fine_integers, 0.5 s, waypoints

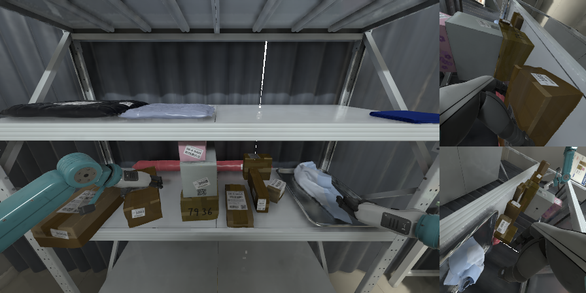R 486 -398 112, 93 -25 -26, 26 97 0, 32, tips 15 14 125, 15 79 125, 7 43 74. L 579 285 75, 52 25 -82, -44 90 0, 96, tips 13 13 122, 20 -110 122, 4 -105 125. Base. Head 0 22. Camera 138 0 426, 93 0 -37, 0 -100 0
48634,-39807,11206,2401,18237,-1818,3186,1474,1419,12471,1532,7886,12529,659,4322,7374,57943,28548,7537,-5682,24755,1801,9600,1345,1330,12216,1959,-11040,12198,410,-10521,12519,0,0,0,16,3789

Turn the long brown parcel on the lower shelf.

48623,-39832,11211,2408,18234,-1829,3192,1484,1417,12473,1534,7909,12531,660,4324,7386,50838,28459,7353,-297,25353,150,9050,1309,-1520,12614,2183,-8745,12807,412,-9495,12629,-70,1,2,8,3797
